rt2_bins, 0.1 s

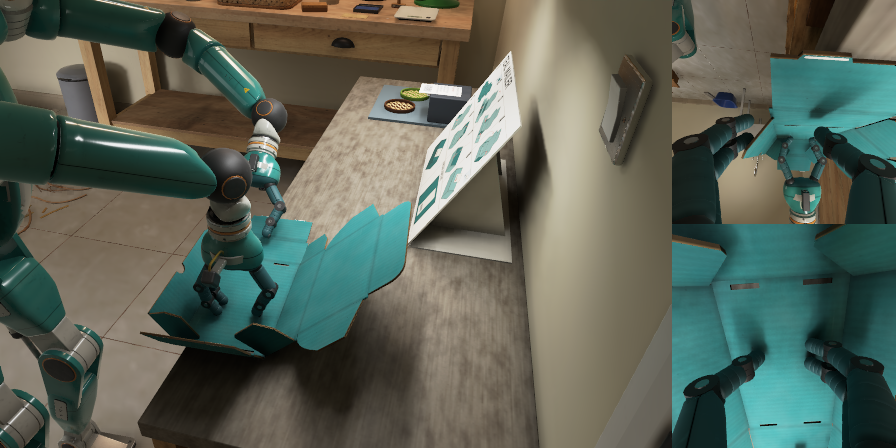R 561 -22 820, -2 3 -100, -100 -5 1, 43, tips 0 -30 146, 12 31 147, -12 30 147. L 496 168 828, 5 -78 -62, 100 6 0, 66, tips 0 42 145, 12 -40 146, -12 -42 146. Base. Camera 837 -563 1383, -18 80 -57, 97 24 2

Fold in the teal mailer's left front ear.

0 128 128 128 128 128 128 152 128 128 128 128 128 128 128 128 128 135 127 130 128 128 128 122 128 128 128 128 128 128 128 128 128 128 128 128
